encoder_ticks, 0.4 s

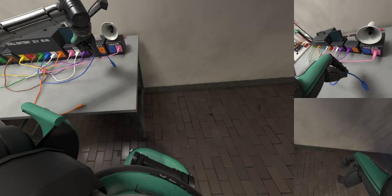R joints 149 84 -83 113 -90 110 -139, 394 -386 360, 1 1 -100, 96 -27 0, 24, tips 15 27 124, 24 66 125, 6 66 125, -10 40 66, -21 39 59. L joints 136 83 -118 119 57 -99 106, 480 435 117, 10 0 -99, -31 -95 -4, 0, tips 15 -43 125, 25 -49 125, 7 -51 127, -10 -43 56, -22 -42 51. Torso joints 174. Base. Head 21 46. Camera 164 29 383, 48 25 -84, 35 -93 -8
3738,3000,1109,3333,1023,3296,465,24,15,27,124,24,66,125,6,66,125,-10,40,66,-21,39,59,3597,2988,703,3407,2698,921,3250,0,15,-43,125,25,-49,125,7,-51,127,-10,-43,56,-22,-42,51,174,0,0,2048,2290,2570

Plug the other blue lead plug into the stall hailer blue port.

3738,3001,1109,3333,1023,3296,465,24,15,27,124,24,66,125,6,67,125,-10,40,66,-21,39,59,3598,2988,703,3407,2698,921,3250,0,17,-60,119,22,-41,122,6,-42,122,-10,-44,56,-22,-42,51,174,0,0,2048,2289,2570
